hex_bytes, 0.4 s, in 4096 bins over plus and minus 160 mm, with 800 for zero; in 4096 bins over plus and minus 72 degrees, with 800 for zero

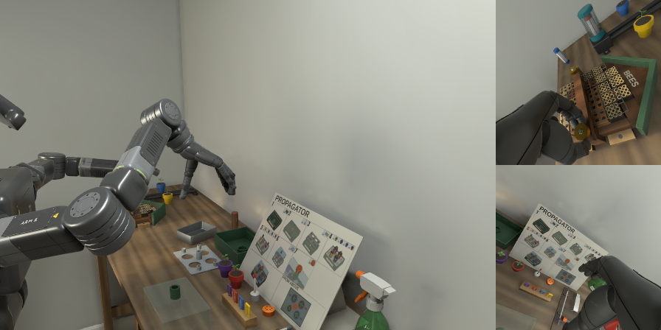R -107 330 1022, 0 100 0, 93 0 37, 96, tips 15 -12 123, 21 106 124, 4 106 125, -13 107 122, -28 104 102. L -503 629 1706, 0 100 0, 64 0 -77, 24, tips 15 -24 124, 24 -63 126, 6 -63 125, -10 -40 66, -22 -39 59. Base. Camera 713, 0 25 97, 100 1 0

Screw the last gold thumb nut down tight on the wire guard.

8008008008008008000008008008008008008008008008008008008008008008007FB80180C7EF7F9D2BF2E80F7867DD7F784E7EF80083A7E98028027D48087FD7D4800800800
